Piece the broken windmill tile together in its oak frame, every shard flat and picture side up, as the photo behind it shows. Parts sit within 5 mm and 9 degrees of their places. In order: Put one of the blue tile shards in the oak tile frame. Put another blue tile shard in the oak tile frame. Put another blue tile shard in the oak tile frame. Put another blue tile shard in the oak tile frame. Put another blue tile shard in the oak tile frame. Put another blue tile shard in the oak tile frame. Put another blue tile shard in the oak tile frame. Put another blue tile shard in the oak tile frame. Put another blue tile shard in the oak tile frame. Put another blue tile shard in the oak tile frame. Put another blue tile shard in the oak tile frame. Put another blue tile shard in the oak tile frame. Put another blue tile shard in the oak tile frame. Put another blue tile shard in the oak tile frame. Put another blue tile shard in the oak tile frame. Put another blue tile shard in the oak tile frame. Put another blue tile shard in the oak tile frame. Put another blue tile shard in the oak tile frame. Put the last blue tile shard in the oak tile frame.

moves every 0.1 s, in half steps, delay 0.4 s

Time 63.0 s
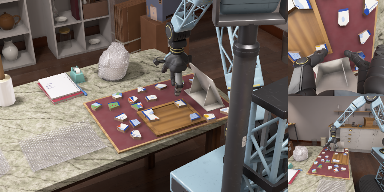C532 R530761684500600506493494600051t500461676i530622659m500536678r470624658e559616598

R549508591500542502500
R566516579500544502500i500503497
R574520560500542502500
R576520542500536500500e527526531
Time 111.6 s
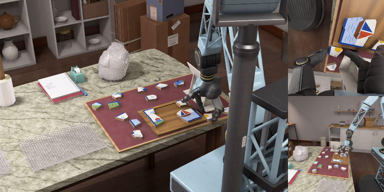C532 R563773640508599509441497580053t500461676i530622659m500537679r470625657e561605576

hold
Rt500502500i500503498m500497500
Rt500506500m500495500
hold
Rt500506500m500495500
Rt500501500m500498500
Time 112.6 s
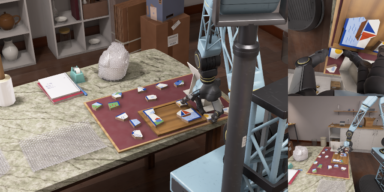C532 R563774640508599510440497580045t500465676i530624657m500534678r470625657e561605576

R500472500i500492506r500492506
R500464500i500492506r500492506
R494474495498504500500i500492505r500492505
R487490491498510500500
R477500486500518498500
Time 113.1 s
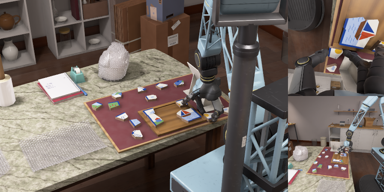C532 R563772640508599509440497580044t500465676i530616664m500532678r470616664e562603573

R470500481500526498500i500498501r500498501
R462500478500534500500
R458500480500540500500
R456500481500544500500
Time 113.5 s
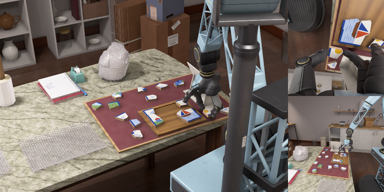C532 R561768639508599508445498583044t500465676i530607670m500532678r470607670e561602569

R453500485500546502500
R455500489498548502500
R452500495498552500500
R452500501500554500500
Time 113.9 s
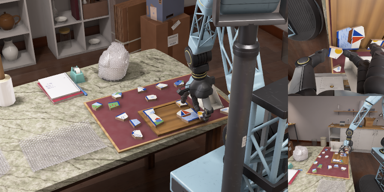C532 R552768634511599506469497595044t500465676i530606670m500532678r470606670e554603567

R451498505500556500500
R455498510500560502500
R454500515500564502500
R458500520498566500500
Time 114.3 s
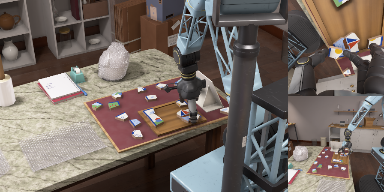C532 R542768632513599501507498600044t500465676i530606670m500532678r470606670e547604567

R461500526498570500500
R465500533500572500500
R472500537500574502500
R480500542500578502500
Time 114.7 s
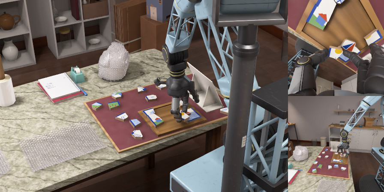C532 R532767635512599496552497585044t500465676i530606670m500532678r470606670e538608569

R487500547500580500500
R495500548500584500500
R503500549500586500500
R513500548500588500500e474524521
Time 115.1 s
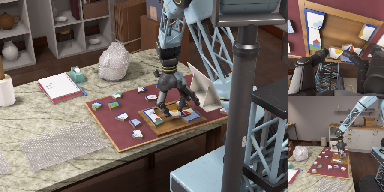C532 R525767642507599490590498544044t500465676i530606670m500532678r470606670e530613573

R520500544500590500500e476522520
R520500538500584502500e482518516
R521500530500574502500e487514513
R518500522500556500500e491508507
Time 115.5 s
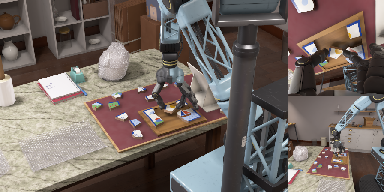C532 R525767653500599487598497481044t500465676i530606670m500532678r470606670e523619579

R513500513500536498500
R507500507502516498500
R500500500502504500500
hold
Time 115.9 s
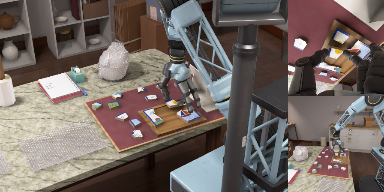C532 R529767660493599489570497428044t500465676i530606670m500532678r470606670e520623582

hold
hold
hold
hold
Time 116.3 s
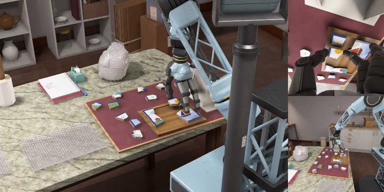C532 R530767662492599491561498421044t500465676i530606670m500532678r470606670e520623582

R502502500496502500500
R502506502494502499500
R502512502
R500514500
R500510500
R500506500
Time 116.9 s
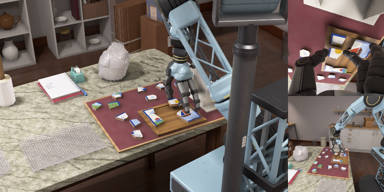C532 R530768662492599489560496420044t500465676i530606670m500532678r470606670e519624584

R502504502
R502502504
hold
hold
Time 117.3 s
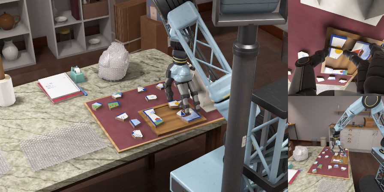C532 R530770662492599488560495420044t500465676i530606670m500532678r470606670e519625585

hold
Rt500502499m500496499
Rt500499500m500499500
Rm500501500
hold
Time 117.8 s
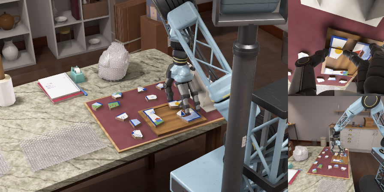C532 R530771662492599488560495420044t500465676i530606670m500532678r470606670e518626586

Rt500499500i500501499m500502500r500501499
Rt500498500i500510494m500503500r500510494
Ri500513492r500513492
Ri500513491r500514490
Ri500509493r500509493
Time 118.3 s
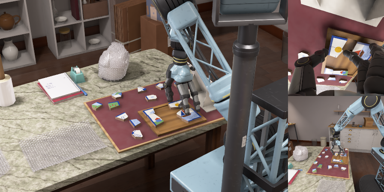C532 R530771662492599488560496420046t500464676i530606670m500533678r470606670e518626586

Ri500506495r500505495
Ri500504496
Rr500504496
Ri500501499r500503497
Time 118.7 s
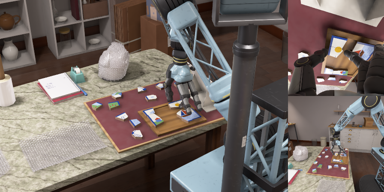C532 R530771662492599488560496420050t500463676i530619662m500536678r470619662e518626586

R500496500t500504500m500496500r500505495
R500490500t500505500m500495500
R500482500t500505500m500495500
R500474500t500502499i500502498m500496499r500505495
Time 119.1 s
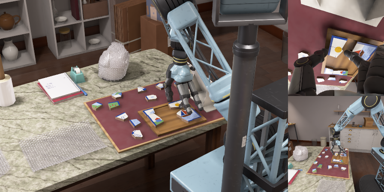C532 R530771662492599488560496420050t500462676i530621660m500536678r470619662e518626586

R492476495500494500500t500504499i500499501m500493498r500502498
R479486486502480498500t500501500i500502498m500499500r500506495
R459494472502462496500t500503499i500501499m500496499r500504497
R436494457504442496500t500500501i500503497m500502501r500505496
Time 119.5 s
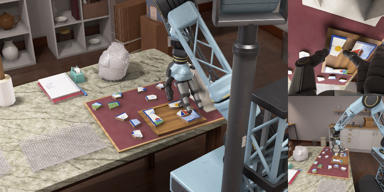C532 R530768662492599489560496420041t500467676i530622659m500531678r470619662e519624584

R425496448506428497500i500504496r500503497
R419496444506422499500
R417498441506422499500r500502498e520472462
R419500444508424501500r500504496e527472469
